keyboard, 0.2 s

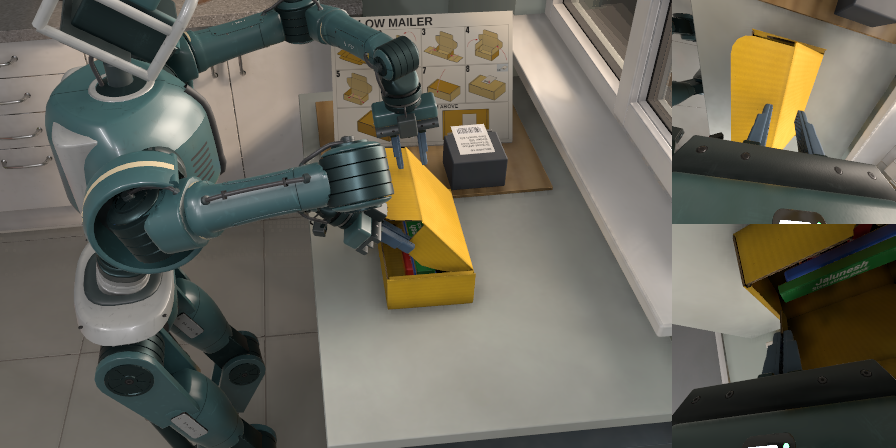R 82 911 1023, 78 62 1, 6 -8 100, 2. L 100 826 1162, 14 99 1, 99 -14 5, 32. Base. Camera 1056, -3 64 77, 100 5 0

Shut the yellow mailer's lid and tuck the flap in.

R> r1 z14 L> d1 f9 w5
